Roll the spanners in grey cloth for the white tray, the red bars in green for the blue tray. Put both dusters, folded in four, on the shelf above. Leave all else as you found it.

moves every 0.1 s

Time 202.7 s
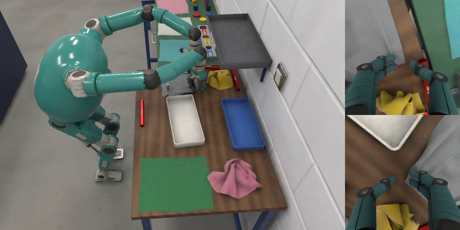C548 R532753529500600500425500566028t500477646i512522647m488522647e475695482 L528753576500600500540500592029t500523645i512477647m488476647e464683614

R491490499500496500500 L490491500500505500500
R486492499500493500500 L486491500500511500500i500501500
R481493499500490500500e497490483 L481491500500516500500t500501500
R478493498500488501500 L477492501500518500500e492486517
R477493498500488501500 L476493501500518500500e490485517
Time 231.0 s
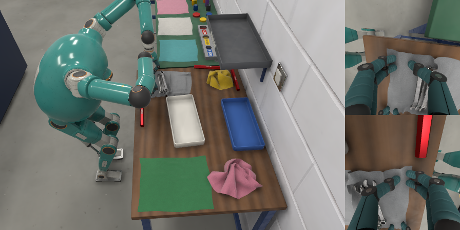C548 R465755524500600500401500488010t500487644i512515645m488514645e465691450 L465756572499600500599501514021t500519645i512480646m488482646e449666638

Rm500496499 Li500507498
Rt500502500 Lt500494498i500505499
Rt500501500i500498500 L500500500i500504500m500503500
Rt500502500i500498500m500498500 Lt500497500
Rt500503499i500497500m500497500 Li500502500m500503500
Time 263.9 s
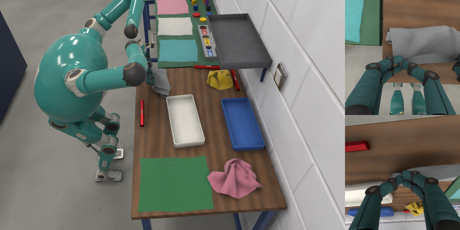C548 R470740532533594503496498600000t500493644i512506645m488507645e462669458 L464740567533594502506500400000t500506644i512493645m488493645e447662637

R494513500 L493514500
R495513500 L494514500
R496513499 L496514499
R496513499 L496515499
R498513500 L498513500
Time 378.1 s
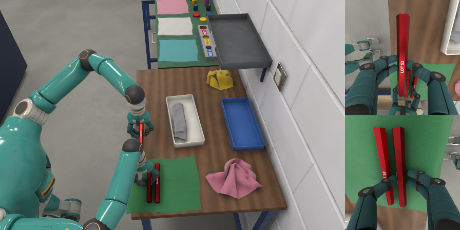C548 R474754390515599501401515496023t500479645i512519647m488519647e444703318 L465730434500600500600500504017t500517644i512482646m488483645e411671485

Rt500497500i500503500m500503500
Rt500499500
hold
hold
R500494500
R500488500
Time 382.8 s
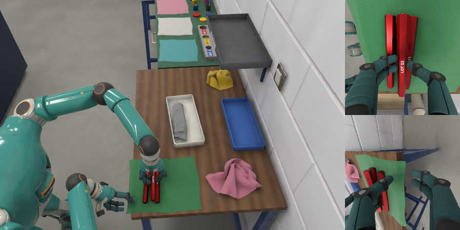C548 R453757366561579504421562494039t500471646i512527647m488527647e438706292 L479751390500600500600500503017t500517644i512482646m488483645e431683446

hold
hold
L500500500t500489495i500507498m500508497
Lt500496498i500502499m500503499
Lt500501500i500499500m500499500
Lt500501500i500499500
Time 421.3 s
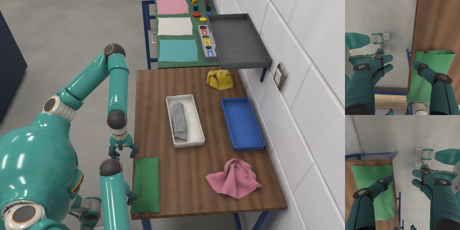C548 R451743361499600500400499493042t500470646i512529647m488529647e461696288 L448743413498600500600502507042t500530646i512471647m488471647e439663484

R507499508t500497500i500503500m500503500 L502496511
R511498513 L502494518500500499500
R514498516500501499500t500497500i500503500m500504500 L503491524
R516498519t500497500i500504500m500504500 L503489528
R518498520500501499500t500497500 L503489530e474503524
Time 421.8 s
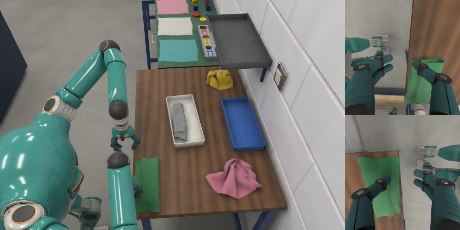C548 R458742368499600500400499494049t500466646i512532647m488533647e465697295 L449739424499600500600501507042t500530646i512471647m488471647e431665494

R519498521t500495500i500505500m500504500 L504489530500500499500
R519499521500501499500e507498521 L505490531
R519500521t500495500i500505500m500505500e506498521 L505490531
R519501521e505499520 L505491531
R520501521t500495500i500505500m500505500 L505491531
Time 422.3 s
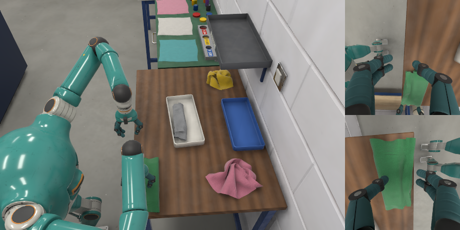C548 R468742379500600500400500496061t500460646i512538647m488538647e468697306 L452734440500600499600500507042t500530646i512471647m488471647e416669507

R519503520 L505494530
R517504519t500495500i500505500m500505500 L505494528
R515504516 L505494525
R511507511 L503496517
R506511506 L502498509
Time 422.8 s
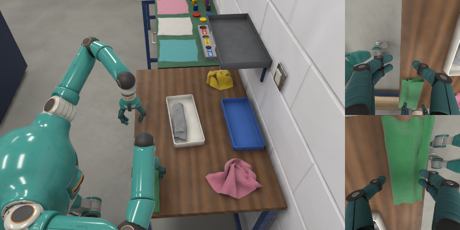C548 R476745388499600500400499496071t500455646i512544647m488543647e470698315 L454731454500600499600500507042t500530646i512471647m488471647e407673513

R502513503 L501499504
R500511501
R500507500 L501500500
hold
R500500500
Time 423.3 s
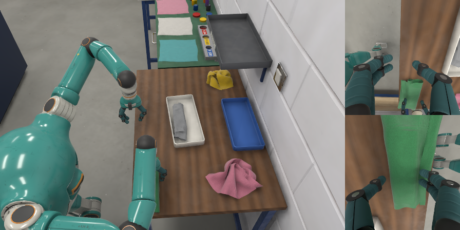C548 R477749389500600500400500496072t500455646i512544647m488544647e471701315 L454730455500600500600500507042t500530646i512471647m488471647e407674513

hold
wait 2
R501503500
R501506500
R501508500
R501508500
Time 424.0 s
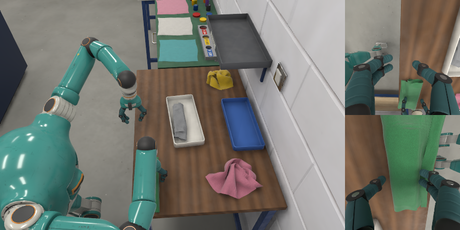C548 R478752389500600500400500496072t500455646i512544647m488544647e471702315 L454730455500600500600500507042t500530646i512471647m488471647e407674513

R501507500
R501506500
R500506500
R500506500
hold
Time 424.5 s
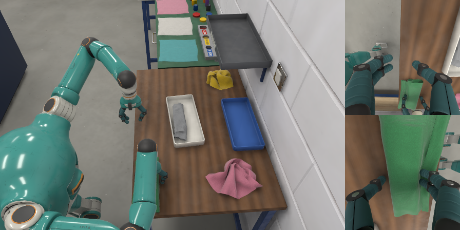C548 R478755389500600500400500496073t500455646i512545647m488545647e471704315 L454730455500600500600500507042t500530646i512471647m488471647e407674513

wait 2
R500501500t500502500i500499500m500499500
Rt500506500i500495500m500495500
R499501500t500501500i500499500m500499500
R499501500t500504500i500496500m500496500
hold
Rt500503500
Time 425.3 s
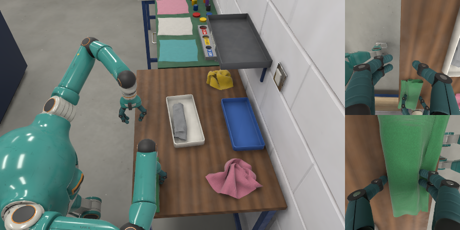C548 R477755389500600500400500496066t500459646i512543647m488543647e471704315 L454730455500600500600500507042t500530646i512471647m488471647e407674513

Rt500508499i500493500m500493500
Rt500502500i500499500m500499500
Rt500507499i500495500m500495500
Rt500512498i500490499m500490499
Rt500514498i500489499m500489499
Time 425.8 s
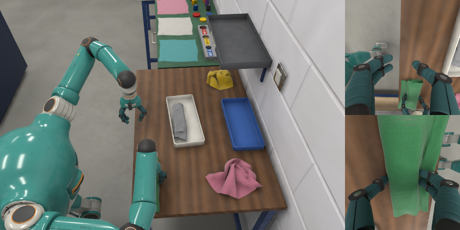C548 R477755389500600500400500496062t500462645i512542647m488541647e471704315 L454730455500600500600500507042t500530646i512471647m488471647e407674513

Rt500514498i500488499m500488499
Ri500488499m500488499
Rt500514498
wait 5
R500502500500500501500t500516497i500486499m500487499
R500504500500500502500m500486499
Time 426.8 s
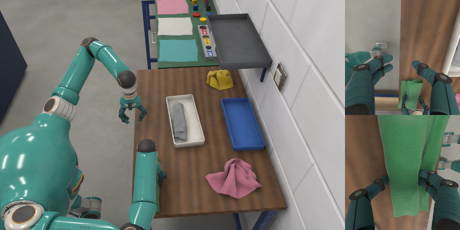C548 R477755389499600500400499496060t500463645i512541647m488540646e471704315 L454730455500600500600500507042t500530646i512471647m488471647e407674513

hold
hold
Rt500511498i500490499m500490499
Rt500515497i500487498m500487498
Ri500486498
Rt500516496m500486498
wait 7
R501500500
R501498500
R501496500
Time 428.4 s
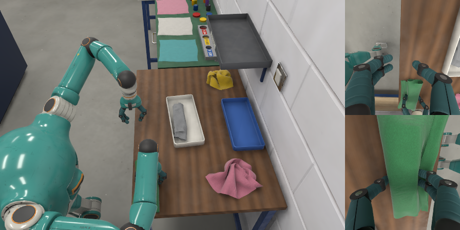C548 R477755389497600500400497496056t500465645i512539647m488538646e471704315 L455730455500600500600500507042t500530646i512471647m488471647e407674513

R500494500
R500494500
R500494500
R500494500
R500496500t500515497i500488498m500487498
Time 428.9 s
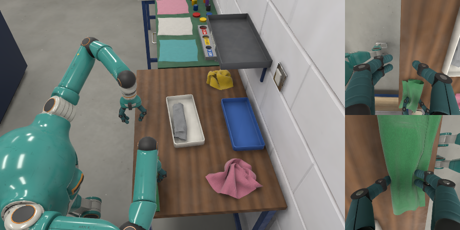C548 R478751389498600500400498496046t500469644i512532646m488532646e471703315 L454730455500600500600500507042t500530646i512471647m488471647e407674513

R499497500t500515497i500489499m500488499
R499498500t500514497i500489499m500489499
R499499500t500514497i500490499m500490499
Rt500514496i500490498m500490498
Rt500510498i500491498m500491498
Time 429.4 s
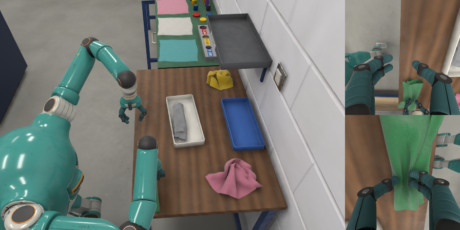C548 R477750389498600500400498496018t500485641i512520644m488520644e471702316 L454730455500600500600500507042t500530646i512471647m488471647e407674513

Rt500507499i500492499m500492499
Rt500506499
Rt500505500i500494500m500495500
Rt500505499i500495499m500495499
Rt500504500i500495499m500495499
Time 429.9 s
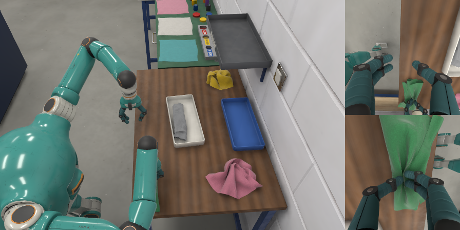C548 R477750389498600500400498496000t500494640i512511643m488511643e471702316 L454730455500600500600500507042t500530646i512471647m488471647e407674513

Rt500504499i500495499m500495499
Rt500503500m500496500
Rt500504500i500496500m500496500
hold
Rt500505499i500495499m500495499
Rt500506498i500494498
Rm500494498
Rt500507497i500493498m500493498
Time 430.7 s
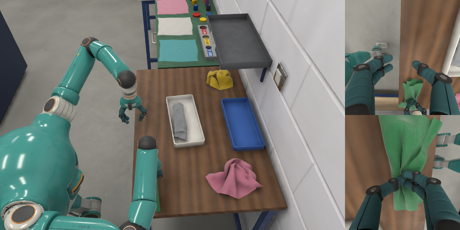C548 R477750389498600500400498496000t500497642i512508644m488508644e471702316 L454730455500600500600500507042t500530646i512471647m488471647e407674513

R500501500
R499502500t500506498i500494498m500494498
Rt500503499i500496499m500496499
R499502500t500502499i500497499m500497499
Rt500499501i500499500m500499500
Rt500494502i500502501m500502501
Rt500490503i500505501m500505501
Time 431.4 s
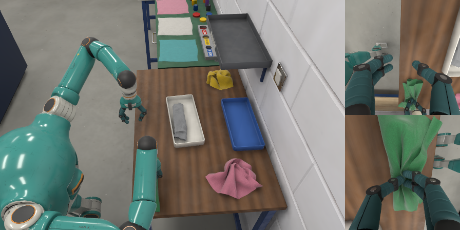C548 R477750389498600500400498496000t500495643i512509645m488508645e471702316 L454730455500600500600500507042t500530646i512471647m488471647e407674513

Rt500490503m500506502
Rt500491503i500506502m500506502
Rt500490502i500507502m500507502
Rt500490502i500504501m500508501
Rt500491501i500503500
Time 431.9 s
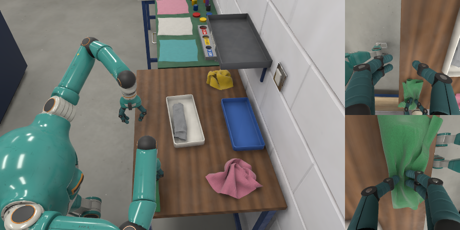C548 R477750389498600500400498496012t500485645i512515647m488514647e471702316 L454730455500600500600500507042t500530646i512471647m488471647e407674513

Rt500493501i500502500m500505501
Rt500492501i500504500m500504500
Rm500501500
Rt500493501i500506500m500502500
R500502499t500496500i500505500
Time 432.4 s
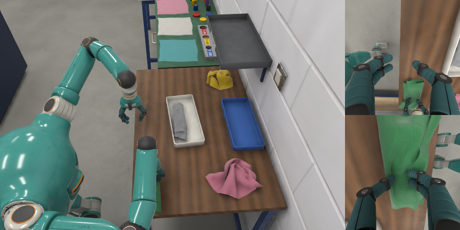C548 R477750389498600500400498496026t500476646i512519647m488520647e471702316 L454730455500600500600500507042t500530646i512471647m488471647e407674513

Rt500495500i500508500m500504500
Rt500499500i500507500m500505500
Ri500508500m500506500
Ri500507500
Rt500498500i500508500m500505500
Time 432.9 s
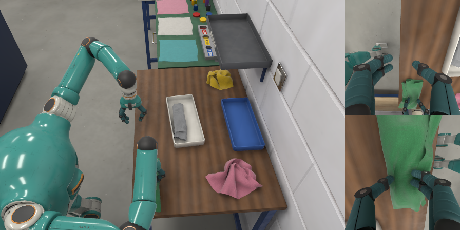C548 R477751389498600500400498496037t500472646i512528646m488526647e471702315 L454730455500600500600500507042t500530646i512471647m488471647e407674513

Rt500498499
hold
Rm500501500
Rt500497500i500505501m500503500
R500501500
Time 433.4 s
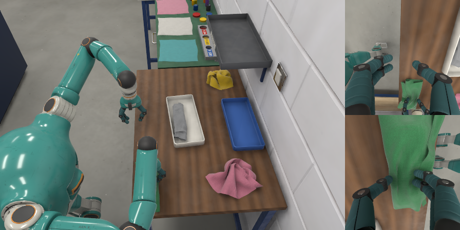C548 R477751389498600500400498496043t500470645i512532646m488529647e471702315 L454730455500600500600500507042t500530646i512471647m488471647e407674513

Rt500496501i500506501m500504500
R499502500t500497500i500506500m500504499
R499503500t500497500i500507501m500506500
R499504500t500496500i500509501m500507500
R500505500i500509501m500508500
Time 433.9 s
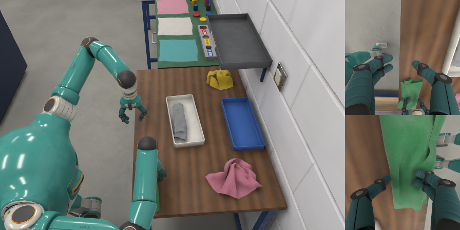C548 R477751389498600500400498496052t500465646i512534646m488533646e471702315 L454730455500600500600500507042t500530646i512471647m488471647e407674513

R499506500t500495500i500512501m500510500
R499507500t500497500
R499508500t500495500i500513501m500510500
R499509500i500512501m500509500
R498509500t500495500i500515500m500512500
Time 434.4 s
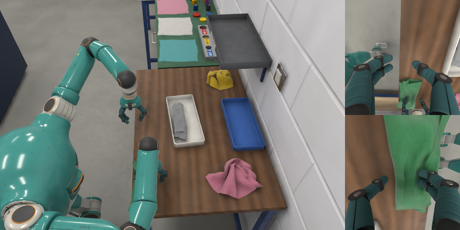C548 R478752389497600500400497496066t500459646i512542646m488542646e471703316 L454730455500600500600500507042t500530646i512471647m488471647e407674513

R498508499
Rt500495500i500511499m500509500
hold
Ri500505500m500504500
Ri500502500m500501500
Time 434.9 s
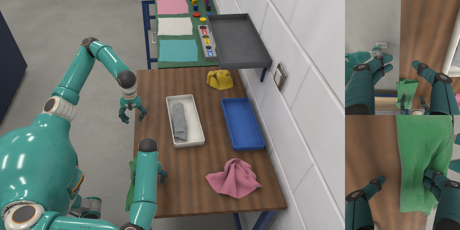C548 R477754389497600500400497496082t500453646i512553646m488552646e471704315 L455730455500600500600500507042t500530646i512471647m488471647e407674513

R499502500i500500501m500499501
Ri500499501m500498501
Ri500498501m500497501
Ri500497500m500497500
Ri500497500m500496500
Ri500496500
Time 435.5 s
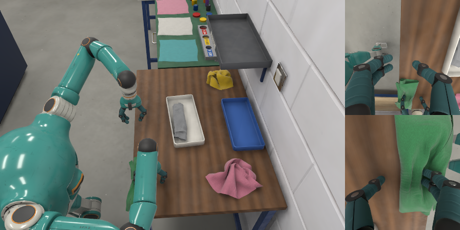C548 R477754389498600500400498496079t500453646i512550647m488549647e471704315 L454730455500600500600500507042t500530646i512471647m488471647e407674513

Rm500496500
R501498499i500496500
R501493499m500497500e500492499
R501489499i500497500
R500486498m500499500
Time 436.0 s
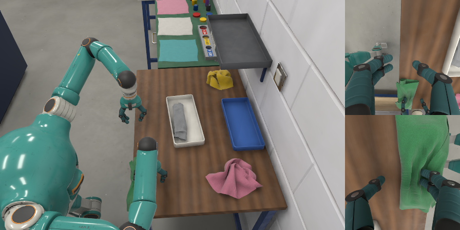C548 R477751389498600500400498496075t500453646i512546647m488545647e471702315 L454730455500600500600500507042t500530646i512471647m488471647e407674513

R500484498i500499500m500501500
R500484498i500501500
R500486498i500501500
R500488498
R500492499
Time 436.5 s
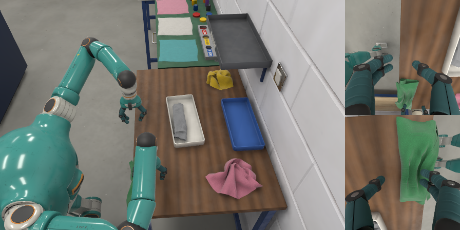C548 R477743388498600500400498496076t500453646i512546647m488546647e470698314 L454730455500600500600500507042t500530646i512471647m488471647e407674513

hold
hold
hold
B495500500
B482500500
L498499500 B467500501
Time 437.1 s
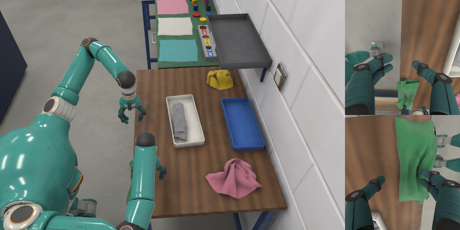C548 R475743387497600500400497496076t500453646i512546647m488546647e467697314 L453731455500600500600501507042t500530646i512471647m488471647e404674513

B454500501
B448500501
B449500500
B457500500
B470500500
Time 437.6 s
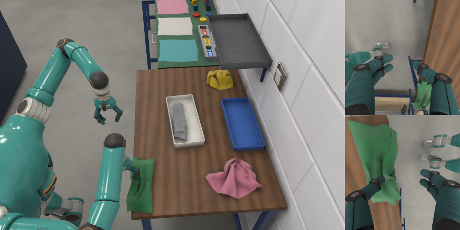C548 R448742386498600500400498495076t500453646i512546647m488546647e442697313 L425730454500600500600500507042t500530646i512471647m488471647e378674511

B487500501
hold
hold
hold
hold
